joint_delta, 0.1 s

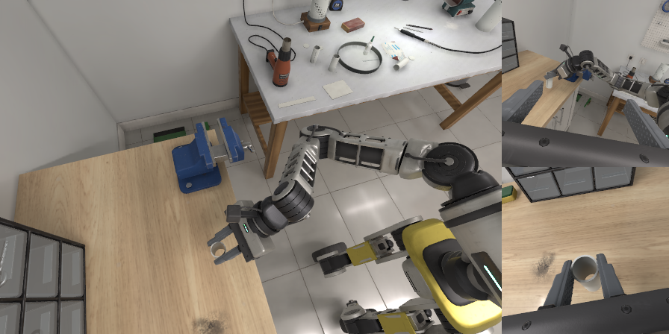R joints 52 45 -36 114 -139 82 36, 562 -221 151, 77 11 -63, 14 -99 0, 31. L joints 60 47 -6 137 -75 69 13, 304 87 372, 30 -93 -21, -95 -31 -1, 110. Torso joints 416. Camera 537 -122 715, -17 -43 -89, -95 30 3

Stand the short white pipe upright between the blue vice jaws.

R494568552507569495469469 L501500500500500500500500
